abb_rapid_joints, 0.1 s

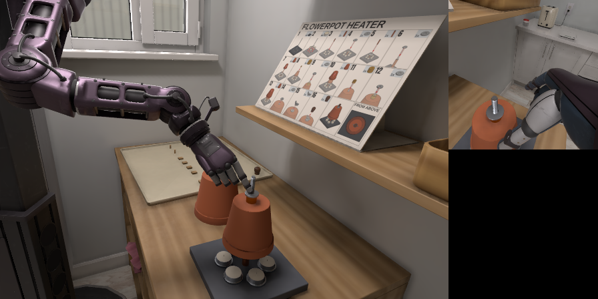R joints -54 4 74 97 14 -51 101, -139 -604 1048, 28 -43 -86, -83 -55 1, 60, tips 13 -10 103, 13 88 104, 5 37 62, -9 34 55, -18 33 50. Torso joints 916. Base. Camera -659 -603 1319, 93 5 -37, 7 -100 5
MoveAbsJ [-54.2,4.4,73.6,97.0,14.4,-51.5,101.4], vmax, fine, tool0;
g_MoveTo 59.7;
Set_thumb [13.0,-9.9,103.5];
Set_index [13.1,88.0,104.2];
Set_middle [5.4,36.8,62.1];
Set_ring [-8.6,34.0,55.1];
Set_little [-18.2,32.8,49.6];
Set_torso [916.2];
Set_base [0.0,0.0,0.0];

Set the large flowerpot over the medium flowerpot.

MoveAbsJ [-55.3,4.1,72.5,101.3,13.9,-54.7,100.4], vmax, fine, tool0;
g_MoveTo 42.8;
Set_thumb [12.2,1.3,104.5];
Set_index [12.1,76.0,105.2];
Set_middle [5.5,36.9,61.4];
Set_ring [-8.6,34.7,54.6];
Set_little [-18.0,32.9,49.7];
